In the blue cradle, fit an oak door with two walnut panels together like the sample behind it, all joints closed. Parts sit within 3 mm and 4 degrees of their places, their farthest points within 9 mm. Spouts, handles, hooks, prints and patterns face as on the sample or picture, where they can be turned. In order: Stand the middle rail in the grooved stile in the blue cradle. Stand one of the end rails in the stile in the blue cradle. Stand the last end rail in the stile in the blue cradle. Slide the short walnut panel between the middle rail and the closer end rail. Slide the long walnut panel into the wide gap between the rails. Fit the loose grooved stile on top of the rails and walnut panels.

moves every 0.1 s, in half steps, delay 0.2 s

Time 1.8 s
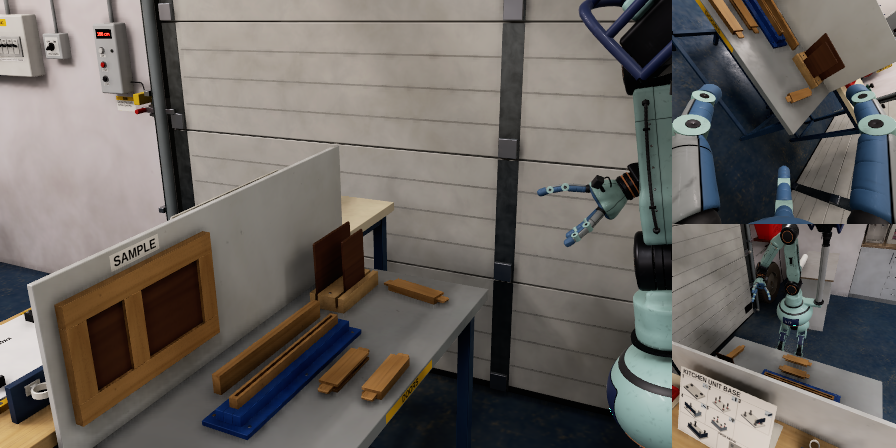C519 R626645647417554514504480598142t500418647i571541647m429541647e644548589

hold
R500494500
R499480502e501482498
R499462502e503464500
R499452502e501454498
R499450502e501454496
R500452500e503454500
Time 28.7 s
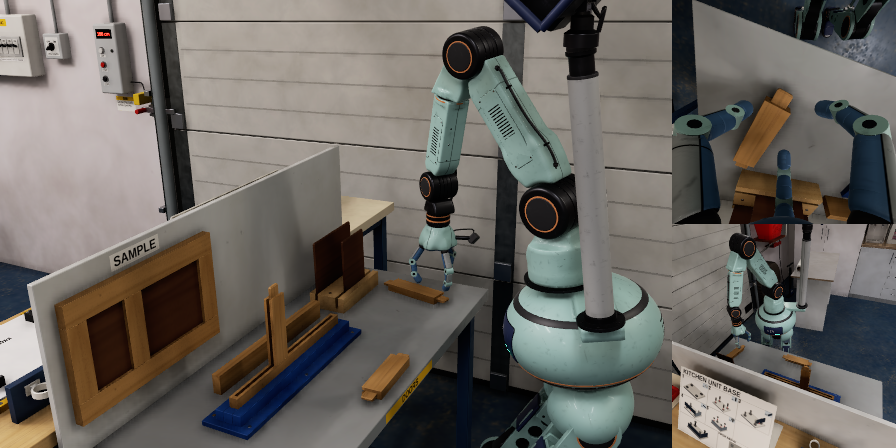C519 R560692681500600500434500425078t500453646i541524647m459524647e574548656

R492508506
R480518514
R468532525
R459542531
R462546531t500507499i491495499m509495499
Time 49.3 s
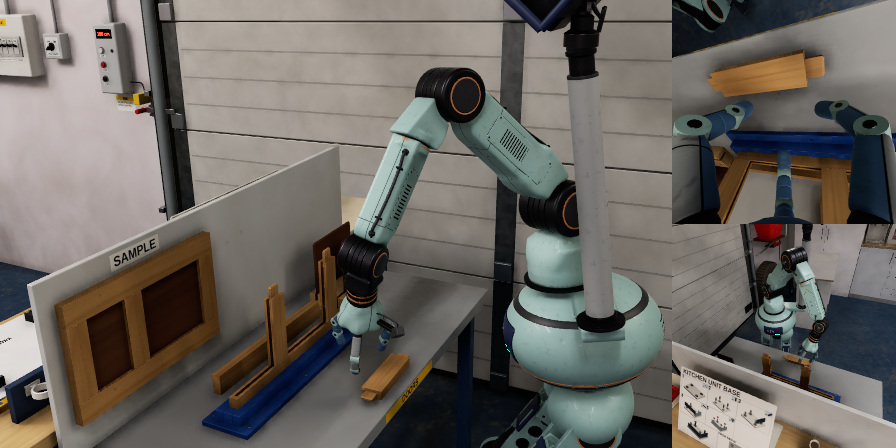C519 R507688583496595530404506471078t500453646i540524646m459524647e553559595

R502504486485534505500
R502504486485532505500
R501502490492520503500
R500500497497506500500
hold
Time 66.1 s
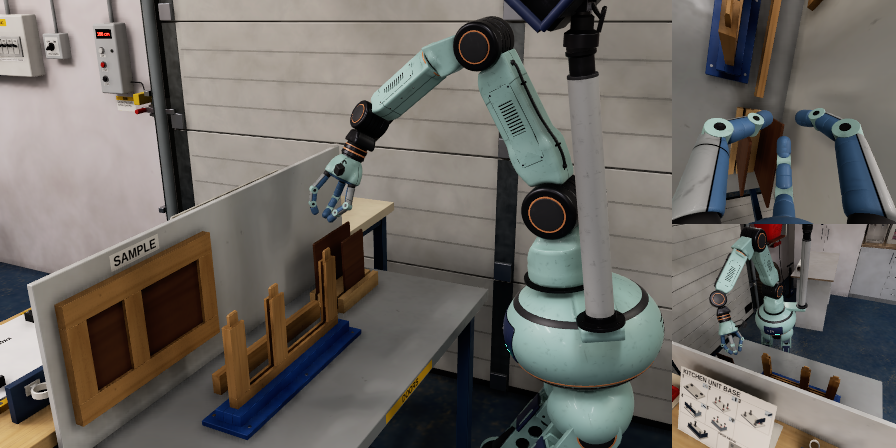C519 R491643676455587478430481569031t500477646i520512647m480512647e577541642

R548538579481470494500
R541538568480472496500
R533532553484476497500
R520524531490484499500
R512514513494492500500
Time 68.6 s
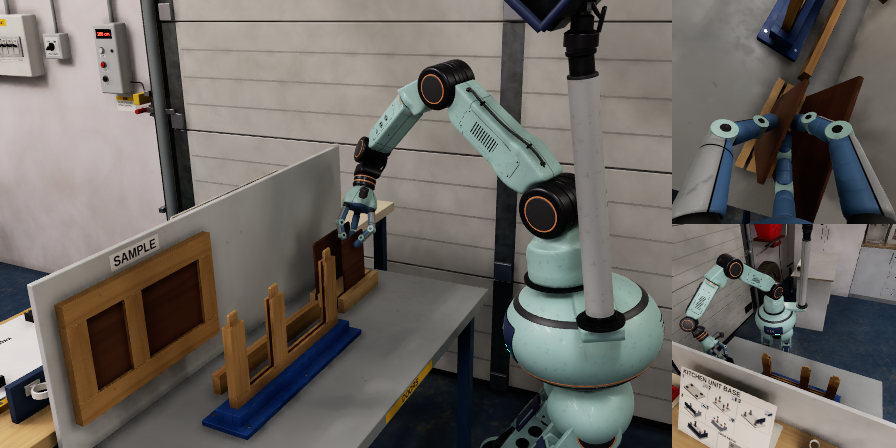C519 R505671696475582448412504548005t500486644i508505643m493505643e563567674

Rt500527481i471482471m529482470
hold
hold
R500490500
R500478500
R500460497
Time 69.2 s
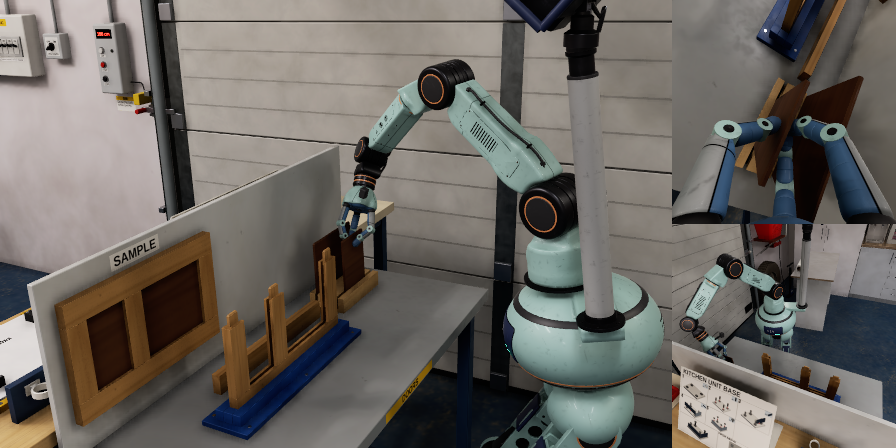C519 R505671696475582448412504548001t500488643i505504641m495504642e563567674

R495444490
R484434475501500498500
R475436459504500498500
R464440439505500497500
R455444423504500495500
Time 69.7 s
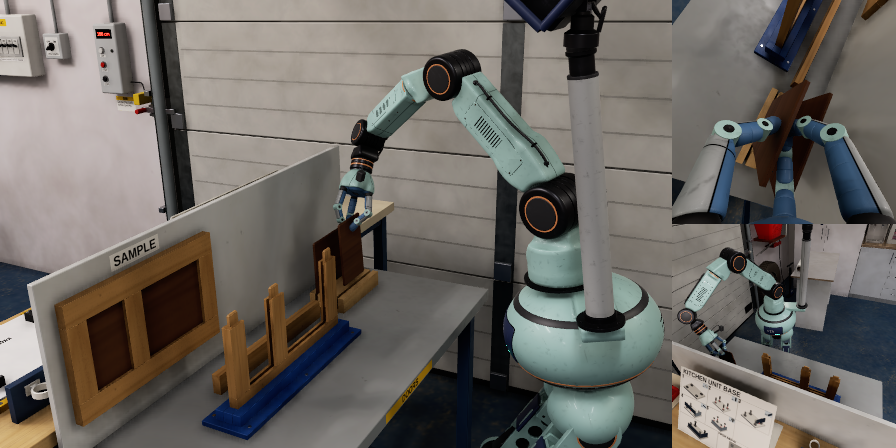C519 R502656691475583450412503548000t500488643i505504641m495504642e566559666

R451450417504498495500
R451454417504498498500
R451456414503498500500
R452456410503498500500
R453458411504498501500
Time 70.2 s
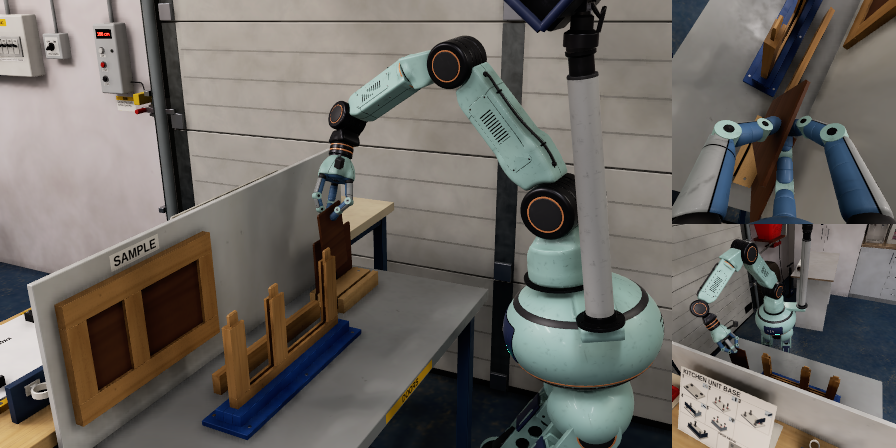C519 R491643671478586453412504547000t500488643i505504641m495504642e566552654

R455460412
R455462412500500503500
R453460408502500504500
R457462406
R459462408499498504500
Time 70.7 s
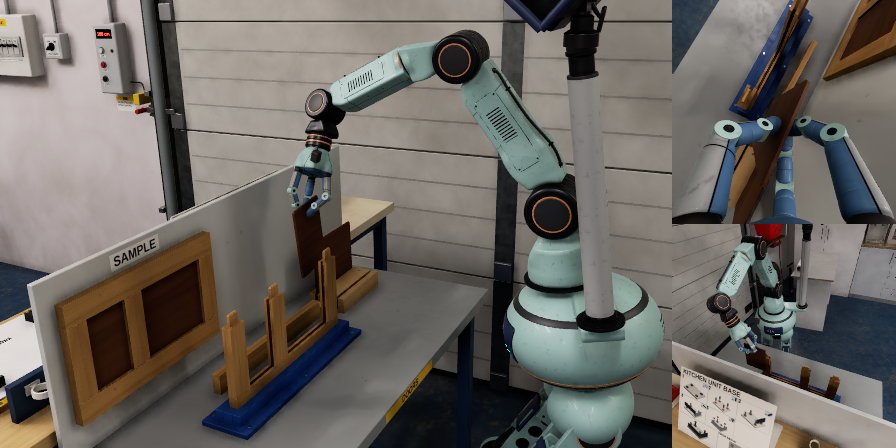C519 R478632647478587456412501547000t500489643i505504641m495504642e566548642

R459462408
R460464403498500506500
R463468403
R464468404496502505500
R466468403495502503500
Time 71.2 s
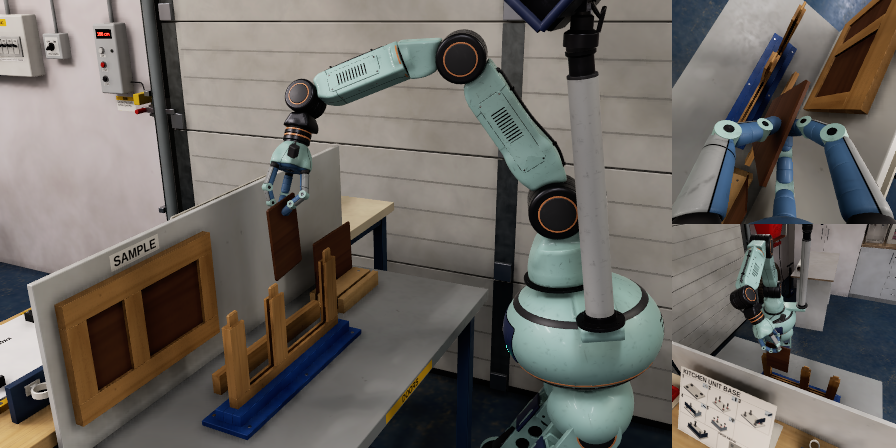C519 R467622620475586456411498546000t500489643i505504641m495504642e565546633

R468470400495502503500
R472474398493502505500
R475478401
R478484404493502502500
R483494416493502499500
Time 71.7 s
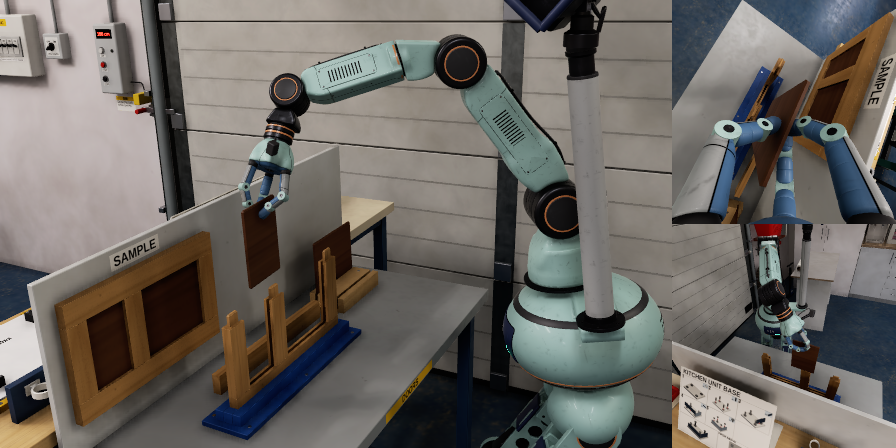C519 R458614593472584453412498548000t500489643i505504641m495504642e562548624

R489500440
R493504462496500499500
R498502485
R500500497
hold
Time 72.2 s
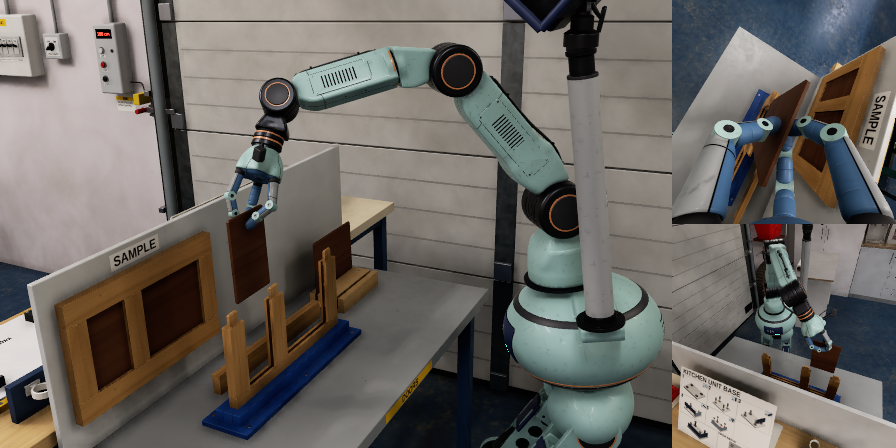C519 R455614575473582450413501549000t500489643i505504641m495504642e557551618

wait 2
R502502501502502501500
R503506503503502503500
R503508503503502503500
R502510501
R502510501502500501500
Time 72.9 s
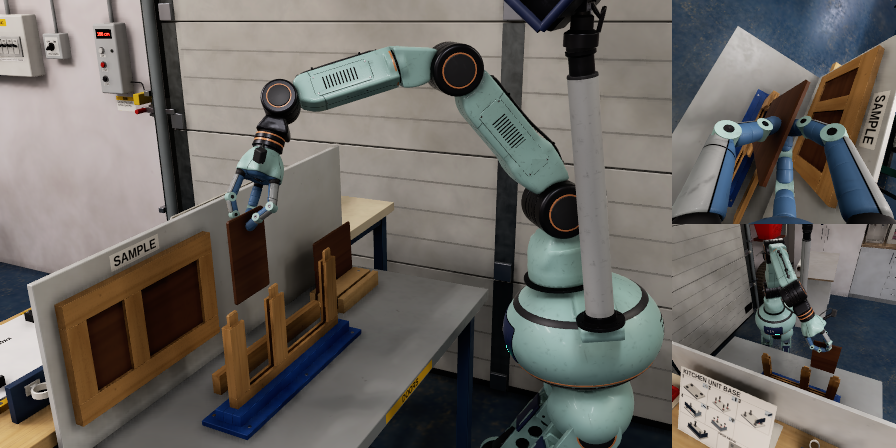C519 R455614576471582451413499549000t500489643i505504641m495504642e558550618

R502510501
R500510500
R500510500
R500510500
R500510500
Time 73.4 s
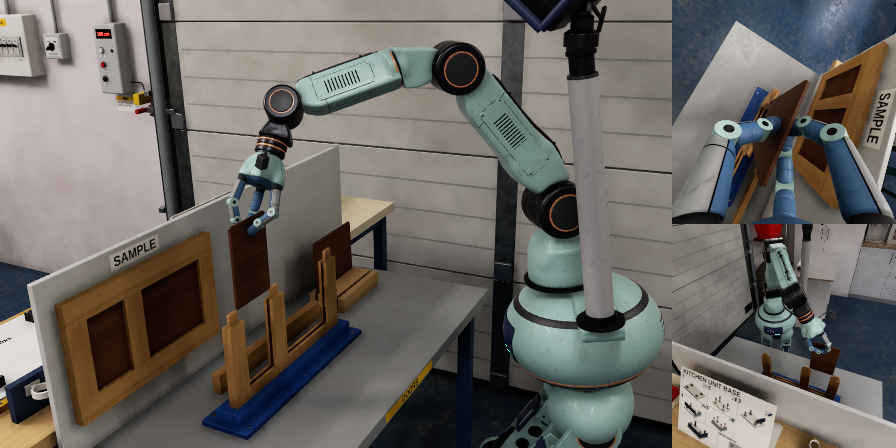C519 R455617576470582452413498550000t500489643i505504641m495504642e558550618

R500512500
R500512500
R500510500
R500510500
R500510500
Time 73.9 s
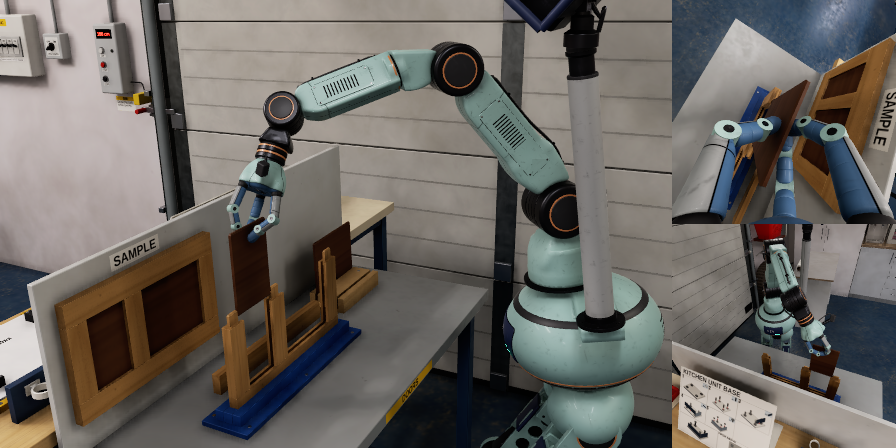C519 R455620576470582452413498550000t500489643i505504641m495504642e558550618

R500510500
R500510500
R500510500
R500508500
hold
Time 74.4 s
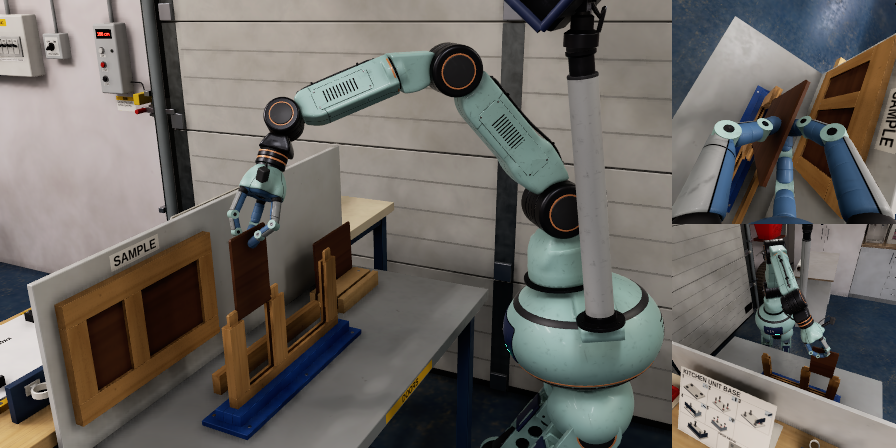C519 R455623576470582452413498550000t500489643i505504641m495504642e557551618

R502502501
hold
hold
hold
R500512500
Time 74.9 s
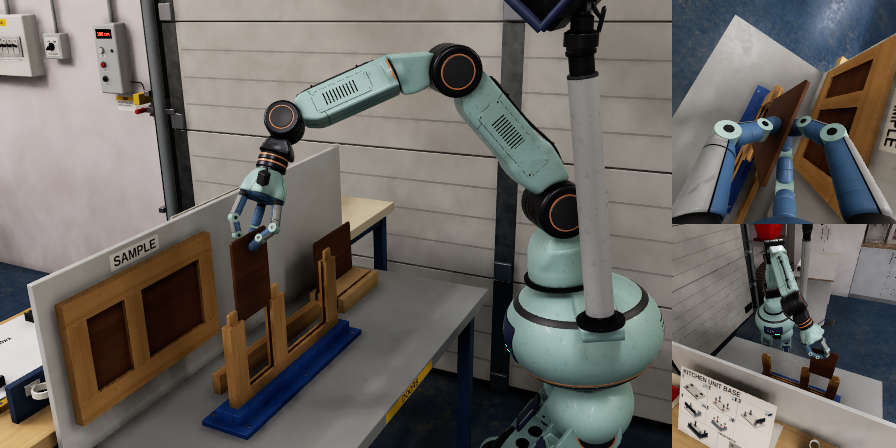C519 R455624576470582452413498550000t500489643i505504641m495504642e557551618

R500526500
R500548500
R500566500
R500572500
R500574500
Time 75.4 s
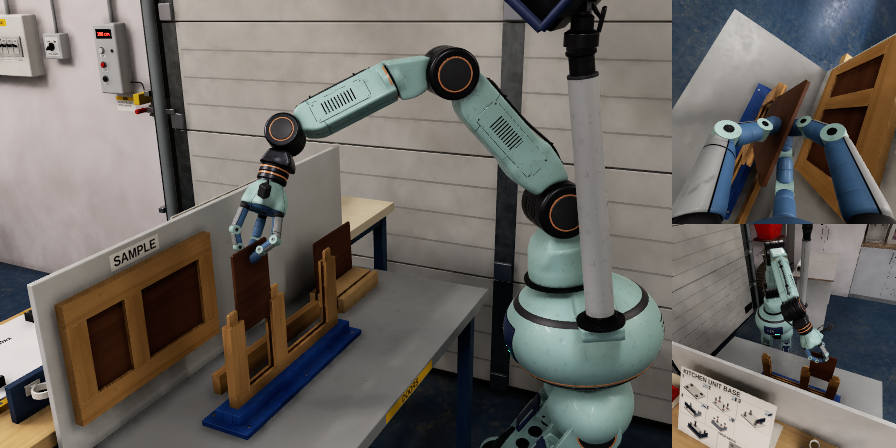C519 R455632576470582452413498550000t500489643i505504641m495504642e556552618

R502576501
R502574501
R500566500
R500556500
R502544501
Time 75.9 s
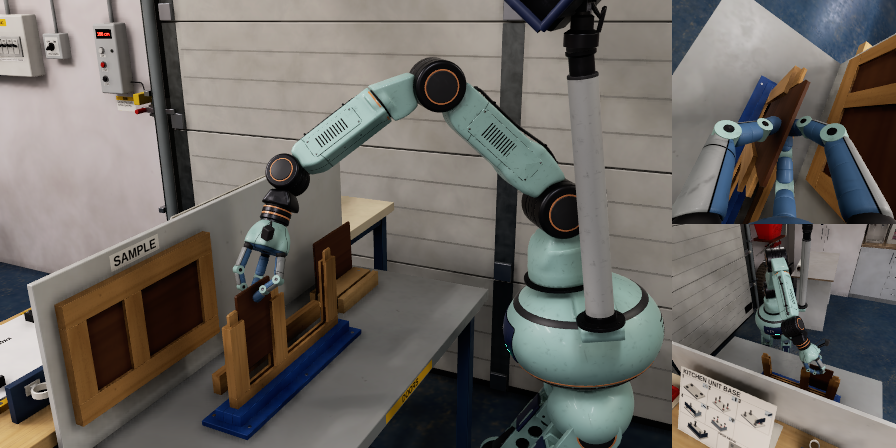C519 R455653576470582452413498550000t500489643i505504641m495504642e549558617

R500528500
R500518500
R500512500
hold
hold
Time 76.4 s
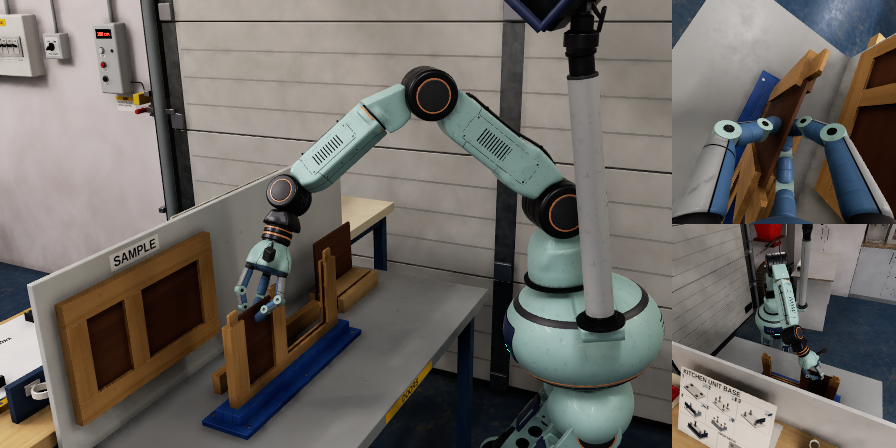C519 R455662576470582452413498550000t500489643i505504641m495504642e545562617

hold
R500500500
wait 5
Ri472482471
Ri473482471m528482470
Rt500519488i480486482m520486481
Rt500506497i496496496m505495496
Rt500499500i504501500m496501500
Rt500497500i506501500m494501500
hold
Ri502500500m497500500
Rm500500501
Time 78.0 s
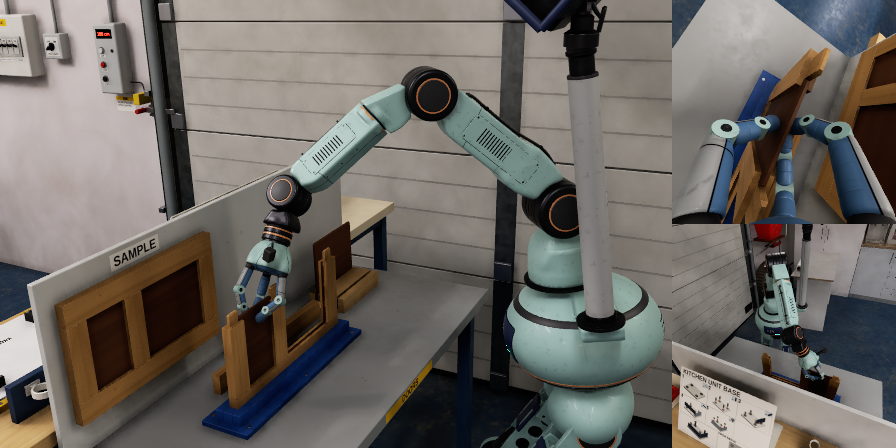C519 R455662576470582452413498550008t500485644i509506641m491506642e545562617

Ri499500500m501500500
hold
Ri499500500m501500500
Ri499500500m501500500
R500498500i499500500m501500500
R500490500i499500500m501500500
R501478498i499500500m501500500
R501460498i499500500m502500500
R502444501
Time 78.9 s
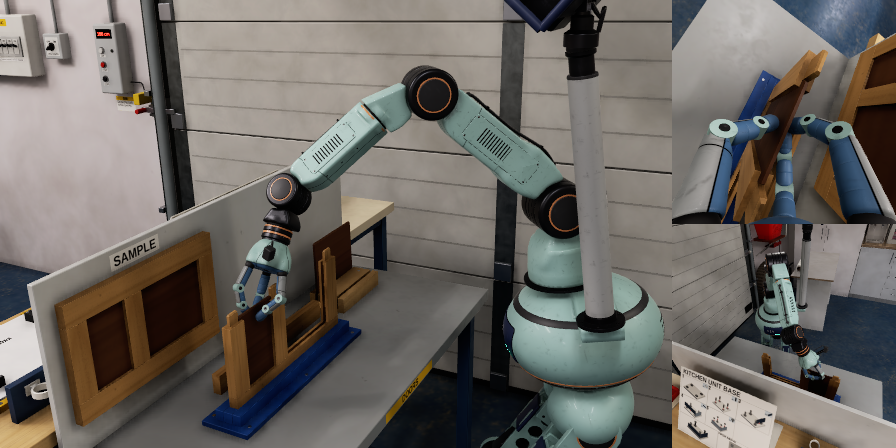C519 R455660576470582452413498550009t500485643i509506641m491506642e546562617

R504434511t500501500
R506434527t500500501i503501502m496501501
R513446554t500497502i506503503m493503503
R519464578t500493502i510504504m490505503
R524480593498498499500t500493502i509504503m492504503
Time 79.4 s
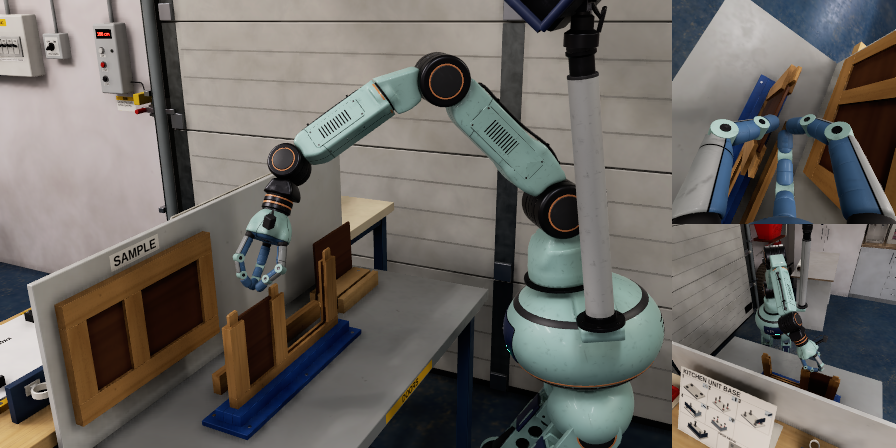C519 R457645580470582452413498550010t500485644i509507642m490507643e552555618

R528492602m494503502
R528500605t500497501
R529502606500500497500i502501501
R529504606
R529506603m499500500
